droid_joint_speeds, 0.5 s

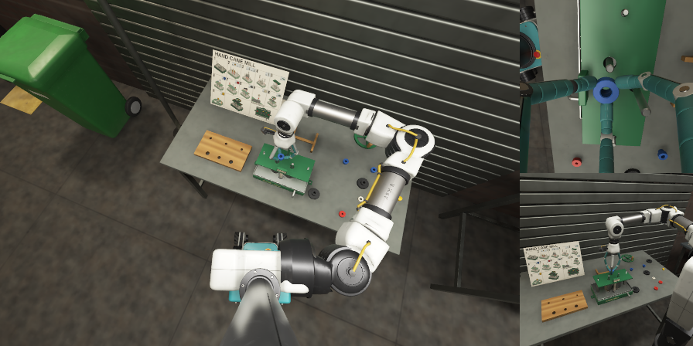R joints 97 37 -102 102 -86 82 -69, 471 -82 230, -1 0 -100, 68 -73 -1, 24, tips 0 -18 199, 15 9 199, -16 10 199. Torso joints 470. Base. Camera 35 -6 1149, 36 1 -93, 3 -100 0

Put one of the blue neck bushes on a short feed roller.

[-0.01, -0.03, 0.00, -0.03, -0.01, 0.00, 0.01, 0.95, 0.000, 0.000, 0.000, 0.000, 0.000, 0.000, 0.000, 0.000, 0.000, 0.000, 0.000, 0.000, 0.000]
